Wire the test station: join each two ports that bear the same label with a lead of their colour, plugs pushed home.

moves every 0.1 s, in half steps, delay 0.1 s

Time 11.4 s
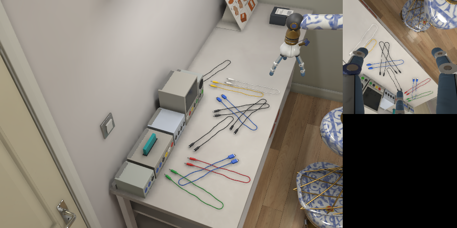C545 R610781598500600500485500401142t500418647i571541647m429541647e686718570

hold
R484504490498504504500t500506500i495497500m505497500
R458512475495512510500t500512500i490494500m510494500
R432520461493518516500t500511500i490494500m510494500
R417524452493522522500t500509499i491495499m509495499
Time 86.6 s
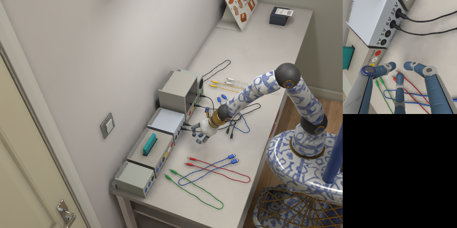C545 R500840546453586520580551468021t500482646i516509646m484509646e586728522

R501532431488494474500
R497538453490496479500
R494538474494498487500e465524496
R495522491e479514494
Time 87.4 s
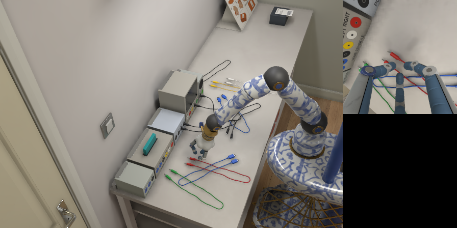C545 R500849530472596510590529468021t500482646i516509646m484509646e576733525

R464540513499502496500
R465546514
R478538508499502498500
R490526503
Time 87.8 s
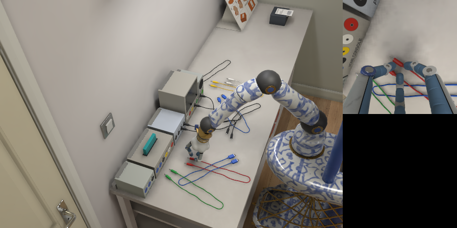C545 R494856533475596510590527467021t500482646i516509646m484509646e569739526

R496518501
R500510500
R500508500t500499501
R497508503500500497500
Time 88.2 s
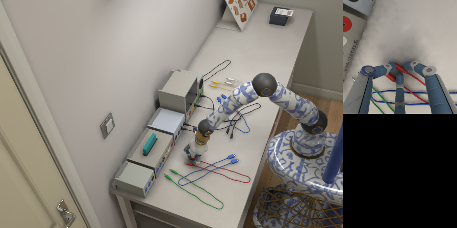C545 R493860533475596509590527466021t500482646i516509646m484509646e566742527

R495506504499500496500
R493506504498500494500
R493506504498500494500t500497502
Rt500496502
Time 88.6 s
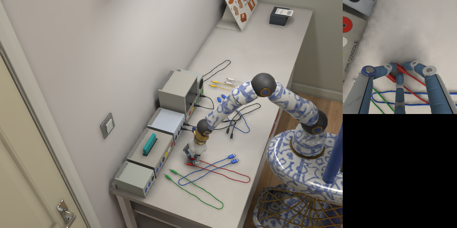C545 R492860533476597509591525466019t500484645i516509646m484509646e565743528

R501506502t500496502
Rt500496502
hold
Rt500496502
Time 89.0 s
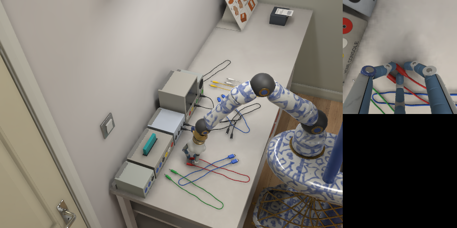C545 R491860533477597508591524466020t500482646i516509646m484509646e565744528

hold
Rt500498501i498499500m502499500
R500506500503500503500t500499500i496498500m504498500
R500506500504500507500
R501508502506500513500i496498500m504498500
R501508502507500518500i496498501m499500501
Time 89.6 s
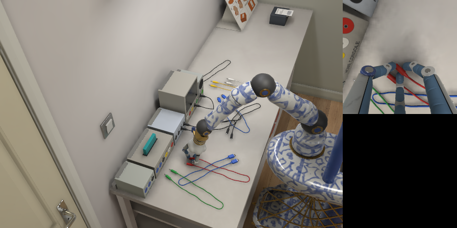C545 R491861533474596510590527466017t500482646i513508646m487508646e565743527

R501508502507500518500t500501500i499500500m501500500
R498506501506500513500t500505499i496499498m505498498
R498504501t500507497i494497496m509496496
R498500501500500503500t500507497i492496495m510496495
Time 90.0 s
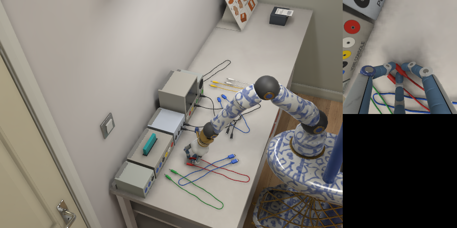C545 R491861534463592514586539468014t500482646i511506646m487506646e568741520

R498498501t500507497i490495495m511496495
Rt500505498
hold
Ri489496495
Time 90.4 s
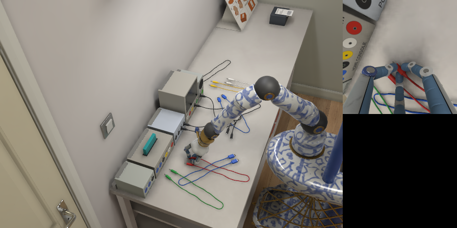C545 R491860534462592514586540468010t500486645i511505645m488506646e568741520

R500498500t500505497i487495493m513495493
R500492500t500508496i484493490m517493490
R500484500t500508496i483493490m518492490
R501474502t500507497i481493489m519492489
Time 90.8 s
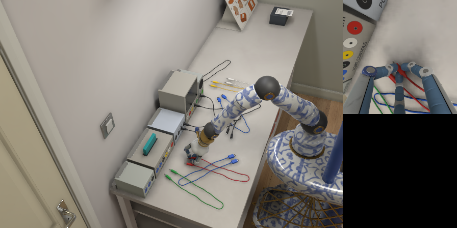C545 R491860534462592514586540468009t500488644i511505645m489505645e568741520

R501464504501500502500m519493489
R506452513502502506500
R509444526505502512500
R518452555506502516500i480494488m520494488
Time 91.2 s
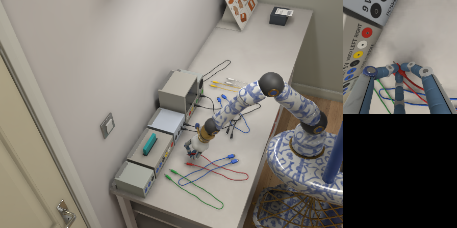C545 R492852535460591515585542468008t500488643i511505645m489505645e573737521

R526466583508504519500
R532480596508504522500i480495488
R535490599508502522500
R534496602508504519500m520494488e505496515
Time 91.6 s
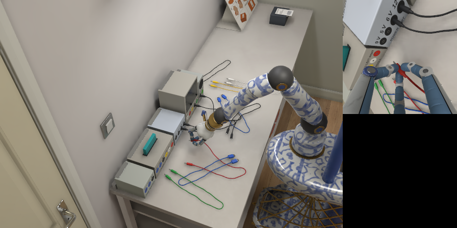C545 R497844551448583520577555469008t500489643i511505645m489505645e581731522

R534498602508504519500t500505498m520495488e497502521
R534502602510504521500i480495488e488508526
R533504601510504521500i479495488
R527508603510504521500
